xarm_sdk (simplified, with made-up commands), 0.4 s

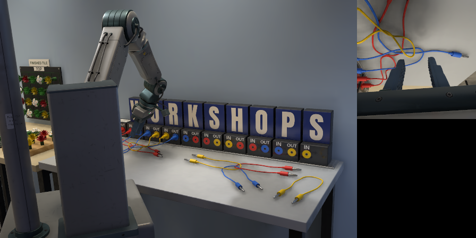R 559 -205 970, 28 37 -89, -80 60 0, 38. Base. Camera -927 18 1371, 94 -26 -23, -28 -96 -5
arm.set_servo_cartesian([558.5, -205.5, 970.5, -179.8, 27.5, -126.6])
arm.set_gripper_position(294)
base.move(0.0, 0.0, 0.0)

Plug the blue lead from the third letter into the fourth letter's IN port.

arm.set_servo_cartesian([550.0, -148.2, 965.0, -179.4, 27.0, -85.7])
